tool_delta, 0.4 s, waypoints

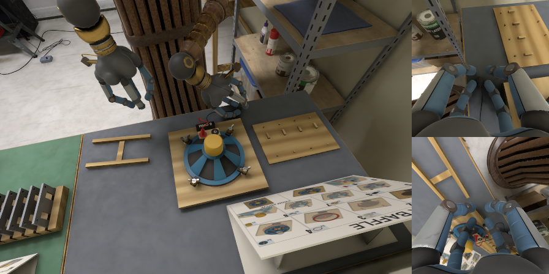R -243 474 474, 17 99 -5, 88 -13 45, 36, tips 0 -28 179, 28 0 179, 0 28 179, -27 0 179. L 109 588 545, 71 70 6, 55 -50 -66, 35, tips 0 28 179, 27 0 179, 0 -27 179, -27 0 179. Base. Camera 621, -3 83 56, 100 4 0

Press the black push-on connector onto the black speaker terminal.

R500500500t500500500i500500500m500500500r500500500 L496495505500499500492t500495500i496500500m500504500r505500500 B500500500
